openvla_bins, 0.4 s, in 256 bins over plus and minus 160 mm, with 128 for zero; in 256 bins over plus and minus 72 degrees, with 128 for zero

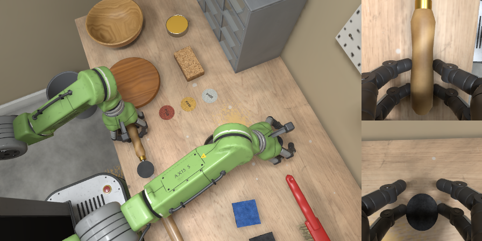R 274 53 758, 66 1 75, 36 87 -33, 37, tips 18 -26 146, 18 26 147, -18 28 147, -18 -28 147. L -148 37 851, 18 47 87, -92 38 -1, 22, tips 18 19 146, 18 -19 146, -18 -18 146, -18 20 145. Camera 823, -7 -32 -94

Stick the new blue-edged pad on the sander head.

94 132 120 128 127 124 75 128 128 128 128 128 128 128 127 128 128 128 128 128 128 128 128 128 128 14 128 128 128 128 128 128 128 128 128 128 128 128
